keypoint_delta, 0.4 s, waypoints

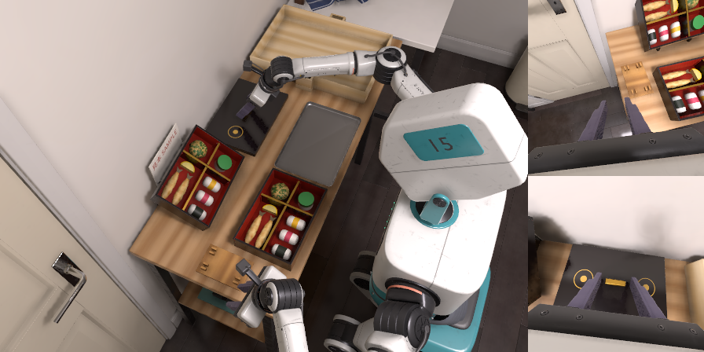R -101 1236 1019, -46 87 21, 42 0 91, 66. L -103 1155 358, -43 87 26, 52 0 86, 40. Camera 1294, -3 85 52, 100 3 0

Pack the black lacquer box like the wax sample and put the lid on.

R500523500516500535482500463 L500500500
